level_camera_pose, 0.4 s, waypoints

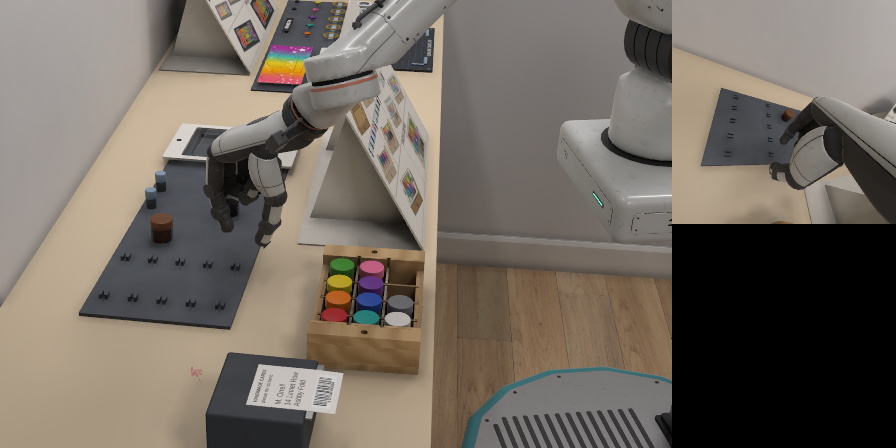R -110 771 1374, -3 100 1, -82 -3 57, 24, tips 21 35 177, 23 97 179, 8 62 105, -14 57 94, -30 55 84. Base. Camera 859, 1 49 87, 100 -2 0
R473693594497600501418497557024t500500500i500500500m500500500r500500500l500500500 B500500500

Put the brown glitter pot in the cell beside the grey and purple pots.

R441696618496600502422495562023i499500500m500499499
